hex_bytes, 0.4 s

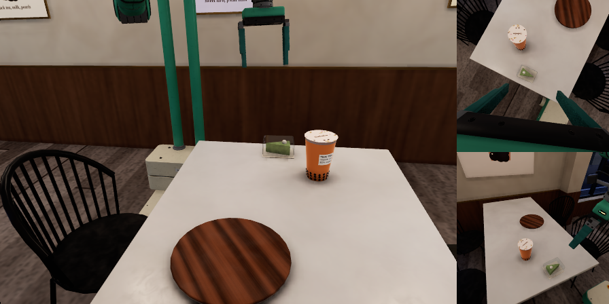R 115 191 1069, 4 98 -21, -99 1 -14, 128. Camera 1249, -1 43 90, 100 3 0

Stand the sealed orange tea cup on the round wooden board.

9EE6FFAA88D0A9C6B0000
